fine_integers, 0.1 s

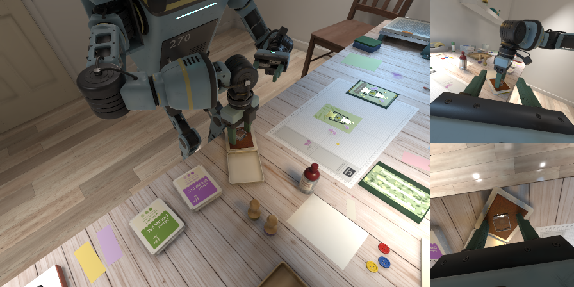R 519 -141 778, 0 -1 -100, -8 100 -1, 60. L 463 18 885, 41 -91 0, -91 -41 0, 66. Camera 868 -485 1285, -55 39 -74, 65 75 -9
51937,-14115,77835,-1324,31381,-164,5959,46325,1781,88519,15170,-9816,15170,6555

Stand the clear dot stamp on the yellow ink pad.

51938,-14110,79187,-1319,31377,-152,5959,46322,1779,88520,15174,-9819,15172,6555
